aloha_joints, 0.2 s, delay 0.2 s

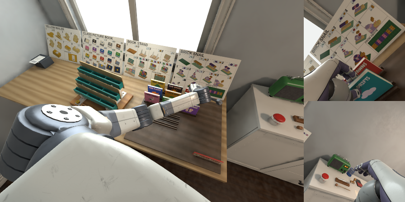R joints -29 65 31 130 36 -43 38, 502 -405 379, 53 0 -85, 85 0 53, 96, tips 15 -12 123, 21 106 124, 4 106 125, -13 107 122, -28 104 102. L joints 38 6 -40 67 -17 -71 50, 693 138 128, 12 25 -96, -95 -25 -18, 7, tips 15 -36 124, 24 -58 125, 6 -58 125, -10 -41 57, -21 -40 52. Torso joints 809. Base. Head 37 52. Camera 110 45 753, 49 36 -79, 60 -80 0
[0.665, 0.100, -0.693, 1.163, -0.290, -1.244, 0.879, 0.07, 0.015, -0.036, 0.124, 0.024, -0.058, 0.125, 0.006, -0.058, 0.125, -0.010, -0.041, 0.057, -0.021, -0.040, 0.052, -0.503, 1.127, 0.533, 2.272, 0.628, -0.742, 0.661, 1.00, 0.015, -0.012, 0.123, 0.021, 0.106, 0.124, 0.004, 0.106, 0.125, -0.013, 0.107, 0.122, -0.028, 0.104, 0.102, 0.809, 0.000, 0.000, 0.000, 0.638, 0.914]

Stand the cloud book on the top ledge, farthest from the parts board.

[0.721, 0.140, -0.658, 1.359, -0.210, -1.429, 0.759, 0.00, 0.017, -0.053, 0.118, 0.022, -0.049, 0.122, 0.005, -0.050, 0.121, -0.010, -0.041, 0.057, -0.021, -0.040, 0.052, -0.503, 1.126, 0.531, 2.273, 0.625, -0.742, 0.662, 1.00, 0.015, -0.012, 0.123, 0.021, 0.106, 0.124, 0.004, 0.106, 0.125, -0.013, 0.107, 0.122, -0.028, 0.104, 0.102, 0.809, 0.000, 0.000, 0.000, 0.637, 0.914]
